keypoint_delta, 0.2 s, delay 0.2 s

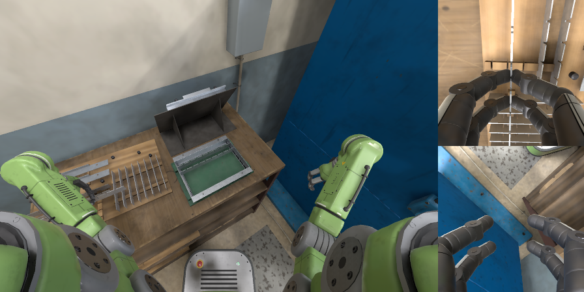R 419 654 287, 0 100 0, -97 0 22, 40, tips 18 -28 146, 18 28 147, -18 28 147, -18 -28 147. L -503 649 219, -1 100 0, -45 0 89, 0, tips 19 5 145, 18 -6 145, -18 -6 145, -18 5 145. Base. Head 0 53. Camera 761, 0 80 60, 100 -1 0

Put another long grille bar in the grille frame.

R500500500504500499495500501t500500500i500500500m500500500r500500500 L588500552503501500503501500t500473481i500539470m500539470r500461470
